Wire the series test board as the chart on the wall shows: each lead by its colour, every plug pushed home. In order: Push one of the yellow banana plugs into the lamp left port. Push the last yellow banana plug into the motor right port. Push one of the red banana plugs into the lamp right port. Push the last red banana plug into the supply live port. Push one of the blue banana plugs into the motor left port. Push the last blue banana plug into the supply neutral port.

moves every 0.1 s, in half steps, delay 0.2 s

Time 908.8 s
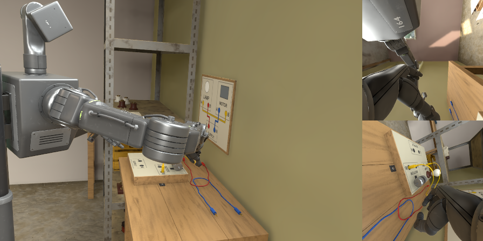C512 R527592501543588522455500589009t514525591i514555592m505536562r492534556l482532550e499540403 L450576501580552471506542591081t513510603i518411604m503410605r489410602l476412586e356590563

R520562523
R507548517
R499528510
R498514504
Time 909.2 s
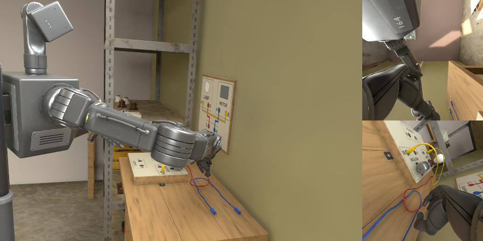C512 R535604505532594513463500593009t514525591i514555592m505536562r492534556l482532550e503545412 L450576501580552471506542591081t513510603i518411604m503410605r489410602l476412586e356590563

hold
hold
hold
R496502501500502500500
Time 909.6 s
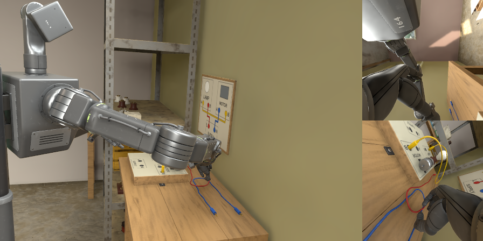C512 R535608506532594512464500593009t514525591i514555592m505536562r492534556l482532550e503547414 L450576501580552471506542591081t513510603i518411604m503410605r489410602l476412586e356590563

R496506501500504500500
R492516503500510500500
R492526503500514500500
R489534502500516500500
R489538502500514500500e501508509
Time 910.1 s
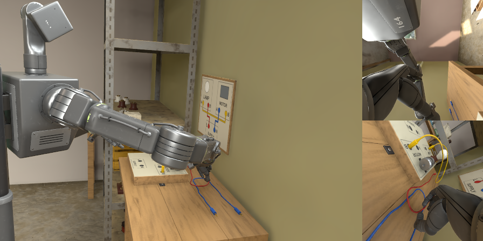C512 R535609506532594512466500594009t514525591i514555592m505536562r492534556l482532550e503547415 L450576501580552471506542591081t513510603i518411604m503410605r489410602l476412586e356590563

R491534501500510500500e501508509
R493528500500508500500e502508511
R494520499e501504504
R496514501
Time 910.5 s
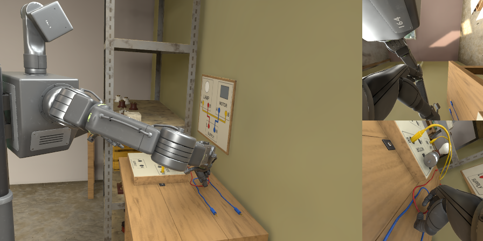C512 R534615507533594509474500597009t514525591i514555592m505536562r492534556l482532550e503549415 L450576501580552471506542591081t513510603i518411604m503410605r489410602l476412586e356589563

hold
hold
hold
Rt500504500i500495500
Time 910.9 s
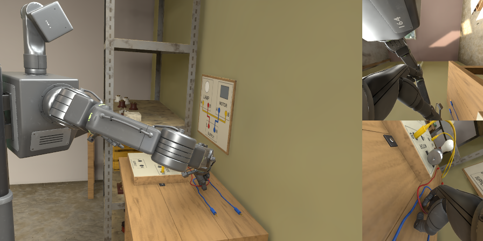C512 R534618507533594508476500597009t514525591i515555592m505536562r492534556l482532550e503549416 L450576501580552471506542591081t513510603i518411604m503410605r489410602l476412586e356590563

hold
hold
Ri500495500
Rt500501500
Rt500502500i500495500
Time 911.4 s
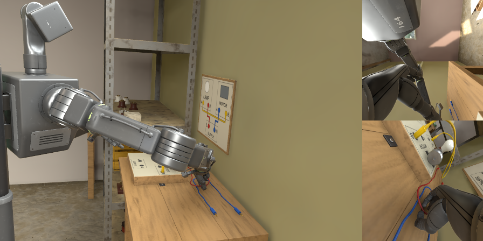C512 R534618507533594508476500597003t514528591i515551591m505536562r492534556l482532550e503549416 L450576501580552471506542591081t513510603i518411604m503410605r489410602l476412586e356590563

Rt500503500i500496500
Rt500504500i500496500
Rt500504500i500496500
Rt500504500i500496500
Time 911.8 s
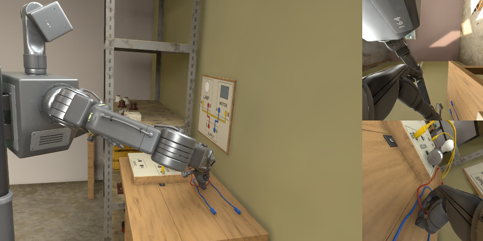C512 R534618507533594508476500597000t514530591i516546591m505536562r492534556l482532550e503549416 L450576501580552471506542591081t513510603i518411604m503410605r489410602l476412586e356590563

Rt501505499i501496499
Rt500501499i500499500
Rt501506496i501494497m500500499r500500499
Rt502512493i502489493m500500497r500500497l500500498
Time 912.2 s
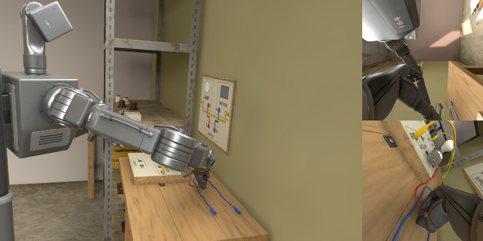C512 R533617507533594508476500597000t514532591i516545592m505536562r492534556l482532550e503549416 L450576501580552471506542591081t513510603i518411604m503410605r489410602l476412586e356590563

Rt503516490i503486490
Ri503487491m500500497l501500498
Rt502514491m500500497r500500498l501501498
Rr500500498
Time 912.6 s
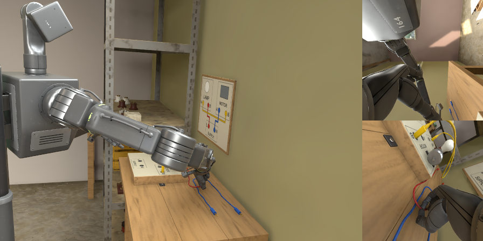C512 R534618507533594508476500597000t514533590i516544591m505536560r492534553l482533548e503549416 L450576501580552471506542591081t513510603i518411604m503410605r489410602l476412586e356590563

Rt502514492m500500497r500500498l500500498
Rr500500498l500500498
Rm500500497r500500498
Rr500500498l500500498
R497498499r499501498l500501499
R499490498502500499500m500501499l500501499
R501480497m500501499
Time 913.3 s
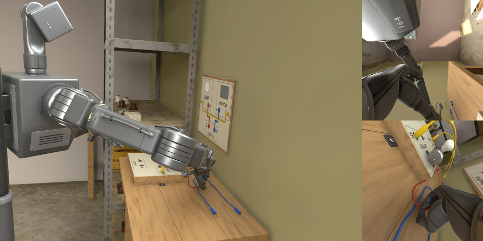C512 R534618507533594508476500597000t515533590i516544590m505536554r492533550l483533545e503549416 L450576501580552471506542591081t513510603i518411604m503410605r489410602l476412586e356590563

R502462496505500497500t501512493i502489494r500501499l500501499
R503446493504500495500t501508496i502493497m500501499
R504426492506500494500t501506497i501494498r500501499
R506408491508500494500r500501499
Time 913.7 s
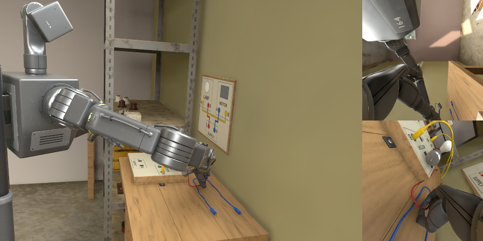C512 R534615507533594509476499597000t515533590i516544591m505537553r491534548l482534543e503548415 L450576501580552471506542591081t513510603i518411604m503410605r489410602l476412586e356590563

R509390492512500492500i501494497
R508378494512500492500
R506370498513500491500t501507496
R506368501512500492500t501509495i501493496
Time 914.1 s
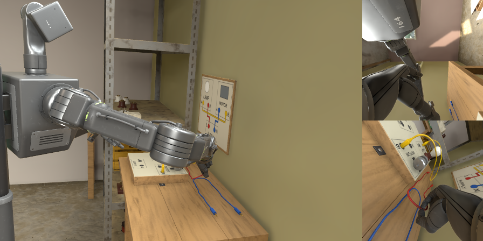C512 R535602505536592513476496597000t514532591i516543591m505538553r492536547l482535543e502544410 L450576501580552471506542591081t513510603i518411604m503410605r489410602l476412586e356590563

R503370505512500492500t502510495i502492495
R501370509512502492500t502511494i502490494
R499374510512502492500t501513493i501489493
R499376510510502493500t502514492i503488492
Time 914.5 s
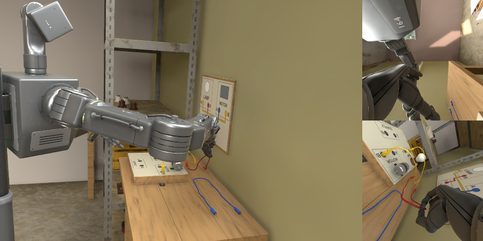C512 R537581505541589519476490596000t515532591i517544591m505538552r492536547l482535543e501539406 L450576501580552471506542591081t513510603i518411604m503410605r489410602l476412586e356590563

R497382509510500493500t502515491e505474504
R496386508510500493500
R495390503510500493500t502514491
R494394499510502493500
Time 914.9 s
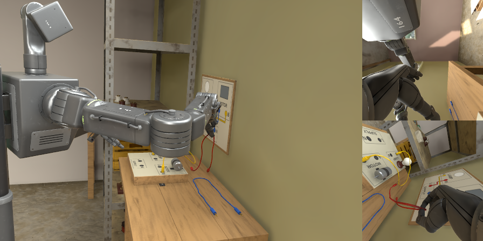C512 R537561507544586524476485596000t515533590i516544591m505538552r492536547l482535543e501535406 L450576501580552471506542591081t513510603i518411604m503410605r489410602l476412586e356590563

R495398496508502494500t501510494i502491494
R496402493508502494500t501506497i501494497
R496406491508502494500t501508496i502493496
R495410489508502494500t501510495i502491495
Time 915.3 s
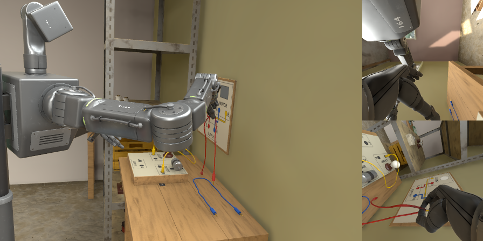C512 R537544508547583528476481595000t515533590i516544591m505538552r492536547l482535543e501532406 L450576501580552471506542591081t513510603i518411604m503410605r489410602l476412586e356590563

R495422489507502496500t502511494i502490494
R494436492505500497500t502513493i503489493
R496454493505500497500t502514492i503488492
R495466496t502514491
